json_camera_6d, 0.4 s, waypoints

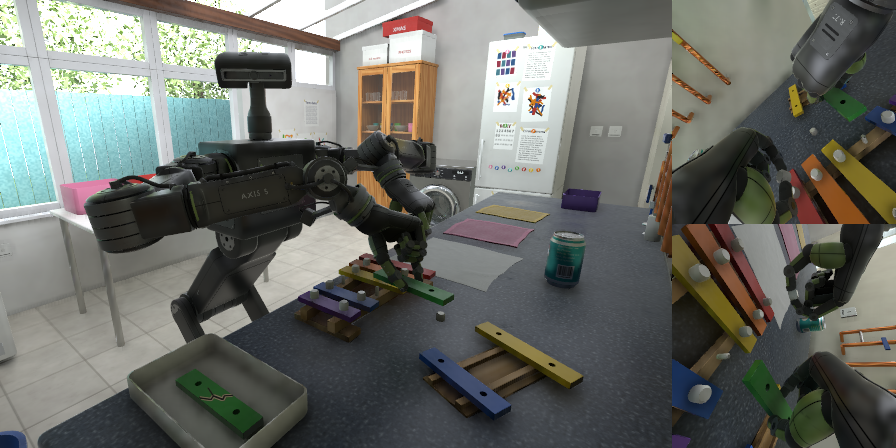R 125 93 607, 38 91 -19, 76 -19 62, 14, tips 15 26 124, 15 65 125, 7 44 63, -10 42 56, -22 41 51. L 156 42 761, 5 98 22, -66 -13 74, 3, tips 17 -33 106, 19 -59 109, 7 -45 63, -10 -43 55, -22 -42 51. Base. Camera 352, 0 -96 -28
{"right": {"position": [0.125, 0.093, 0.607], "rotation": [-0.530, 0.375, 0.760, 0.760, -0.187, 0.622], "gripper": 0.014, "thumb": [0.015, 0.026, 0.124], "index": [0.015, 0.065, 0.125], "middle": [0.007, 0.044, 0.063], "ring": [-0.010, 0.042, 0.056], "little": [-0.022, 0.041, 0.051]}, "left": {"position": [0.156, 0.042, 0.761], "rotation": [-0.749, 0.177, -0.639, -0.661, -0.131, 0.739], "gripper": 0.003, "thumb": [0.017, -0.033, 0.106], "index": [0.019, -0.059, 0.109], "middle": [0.007, -0.045, 0.063], "ring": [-0.010, -0.043, 0.055], "little": [-0.022, -0.042, 0.051]}, "base": [0.000, 0.000, 0.000]}

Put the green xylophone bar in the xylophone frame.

{"right": {"position": [0.064, 0.076, 0.676], "rotation": [-0.616, 0.393, 0.683, 0.660, -0.216, 0.719], "gripper": 0.000, "thumb": [0.017, 0.046, 0.118], "index": [0.019, 0.045, 0.118], "middle": [0.007, 0.044, 0.063], "ring": [-0.011, 0.042, 0.056], "little": [-0.021, 0.041, 0.051]}, "left": {"position": [0.155, 0.042, 0.761], "rotation": [-0.749, 0.177, -0.639, -0.661, -0.130, 0.739], "gripper": 0.000, "thumb": [0.018, -0.038, 0.103], "index": [0.020, -0.052, 0.105], "middle": [0.007, -0.045, 0.063], "ring": [-0.010, -0.043, 0.055], "little": [-0.022, -0.042, 0.051]}, "base": [0.000, 0.000, 0.000]}
